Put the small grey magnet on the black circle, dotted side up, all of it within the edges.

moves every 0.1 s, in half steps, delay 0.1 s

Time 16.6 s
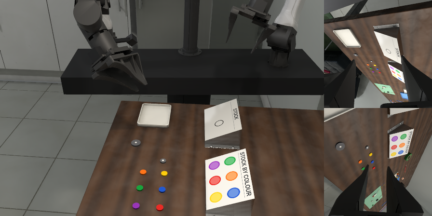C532 R487598425550574455578439485030 L554586472462587469591529469075

R548542422439418535500
R548546427439418535500
R545550428439420535500
R543556429440420537500
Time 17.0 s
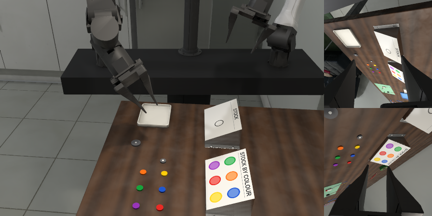C532 R494605413556570455582461542030 L554586472462587469591529469075

R541556435445426534500
R537554444454436528500
R529544456467454519500
R521536467480474510500
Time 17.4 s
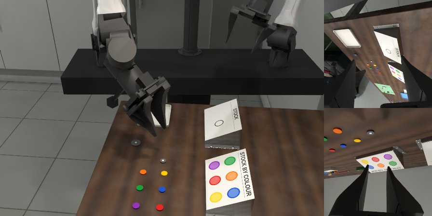C532 R499615404560569459561494579030 L554586472462587469591529469075

R515524477
R512514483494496501500
R510506488
hold
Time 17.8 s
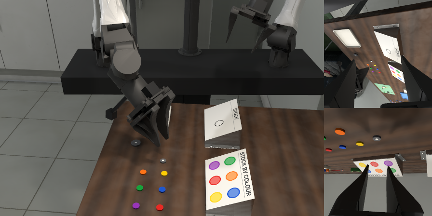C532 R501619401561569459556500583030 L554586472462587469591529469075

hold
R506504490
R505516488497498504500
R504528489498500505500
R503536487497500508500
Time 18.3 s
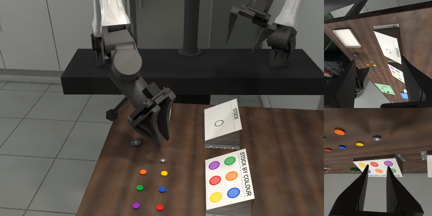C532 R501620401560569460556500583030 L554586472462587469591529469075

R503540487497500508500
R504540487497498508500
R505538488496498506500
R505530488
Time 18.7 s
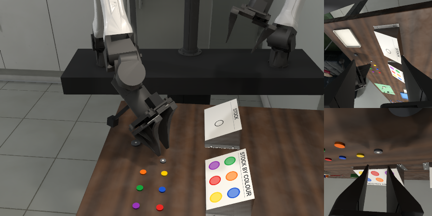C532 R501626400557571460556502583030 L554586472462587469591529469075

R504524489497500504500
R503518492
R504516494
hold
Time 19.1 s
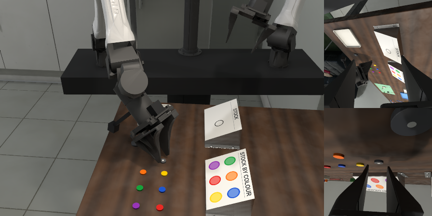C532 R501630399556573460556503583030 L554586472462587469591529469075

hold
R503506496
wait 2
R502512504501500502500
R499516507
R500516509
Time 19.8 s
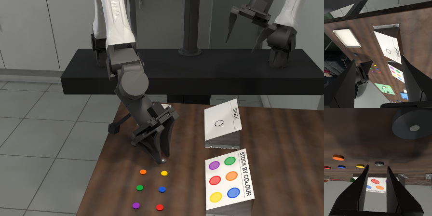C532 R501631399556572459556504583030 L554586472462587469591529469075

hold
R499516507
hold
hold
R500514504503500501480
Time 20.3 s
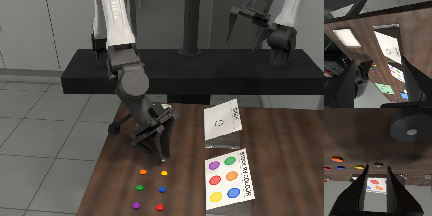C532 R501631399556572459556504583030 L554586472462587469591529469075

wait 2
R500512504
R500500504
R503480505502504499496
R508460507502512495505
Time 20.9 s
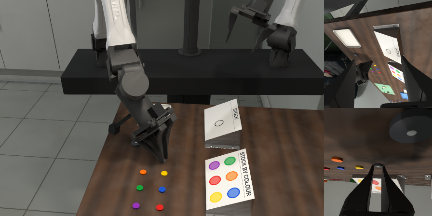C532 R501631399556572459556504583014 L554586472462587469591529469075

R517440507501522488500
R530432514501530484500
R541434524503536479500
R552442537504540478500
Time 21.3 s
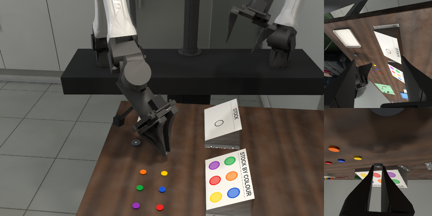C532 R503625401555570455564499577014 L554586472462587469591529469075

R561450546506542477500
R566458552506542477500
R569464557506542477500
R569470562506542477500
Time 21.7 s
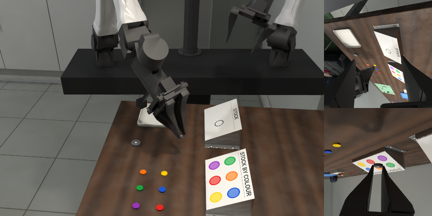C532 R513618407552566445579487560014 L554586472462587469591529469075

R572476563506544477500
R571490561506544477500
R568508560508544480500
R560518557508542480500
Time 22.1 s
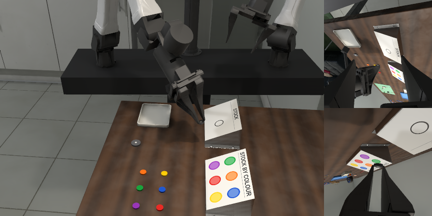C532 R525615418545563436589474537014 L554586472462587469591529469075

R556520550508540480500
R544528543508534485500
R530530534
R520524521503510496500
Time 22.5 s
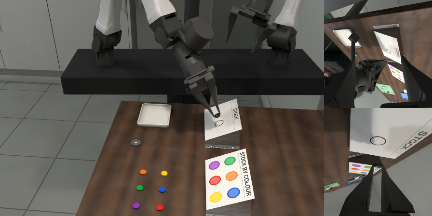C532 R534616426536561430592463515014 L554586472462587469591529469075

R513516513
R508510507
R504508503
hold
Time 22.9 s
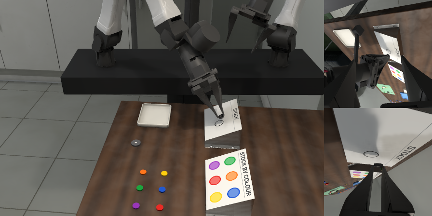C532 R537619429534561429592461511014 L554586472462587469591529469075

hold
R497518504497502504509
R493524504495502507500
R488530504493504508500
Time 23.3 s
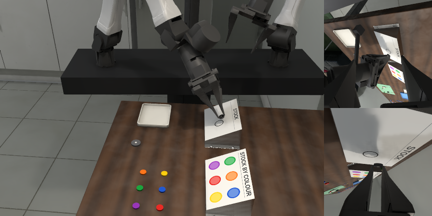C532 R537619429534561428592462511014 L554586472462587469591529469075

R488528504493504508509
R490524503495502507500
R493518504
hold
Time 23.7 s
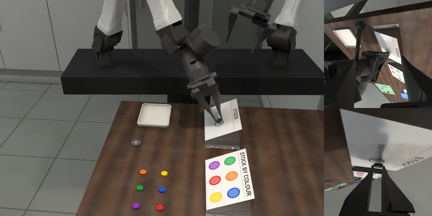C532 R535622429531559426593465510014 L554586472462587469591529469075

R497512504499500503500
hold
hold
R497512504499500503513
hold
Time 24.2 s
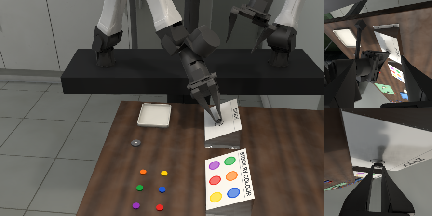C532 R536622429530559425593465511015 L554586472462587469591529469075

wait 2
R495508503
R490490503
R485470505500502500500
R482442518
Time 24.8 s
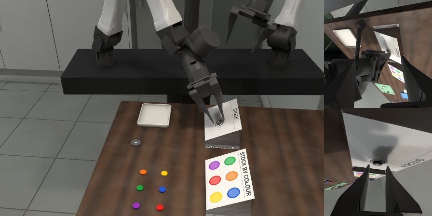C532 R535622429530559425593466510027 L554586472462587469591529469075

R484420530
R482414545
R480424559
R478446563
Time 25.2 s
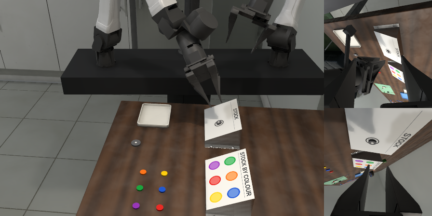C532 R533610434531558425593465510027 L554586472462587469591529469075

R479466555
R483482538
hold
hold
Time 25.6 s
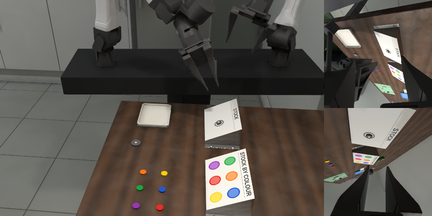C532 R531604442531559425593465510027 L554586472462587469591529469075

hold
hold
hold
hold
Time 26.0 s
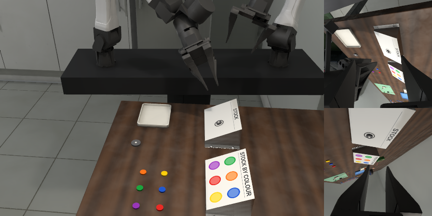C532 R531604442530559425593465510027 L554586472462587469591529469075

hold
hold
hold
hold
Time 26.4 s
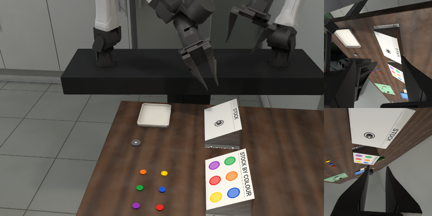C532 R531604442530559425593465510027 L554586472462587469591529469075

done
